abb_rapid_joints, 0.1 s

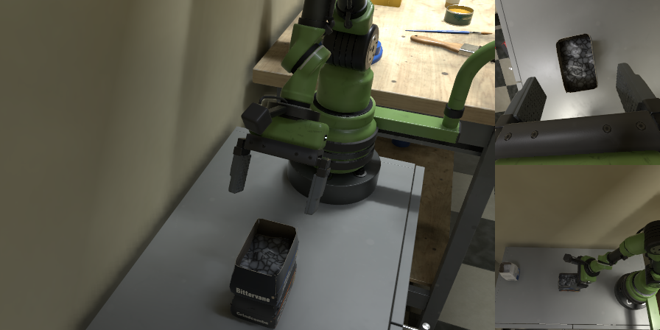R joints 7 19 141 -7 -14 8, 292 -30 181, 53 -3 -84, -1 -100 3, 94. Camera 741 105 587, -74 -29 -61, -36 93 0
MoveAbsJ [7.3,18.9,141.0,-7.3,-14.3,7.6], vmax, fine, tool0;
g_MoveTo 93.8;

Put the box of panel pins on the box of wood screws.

Stop;
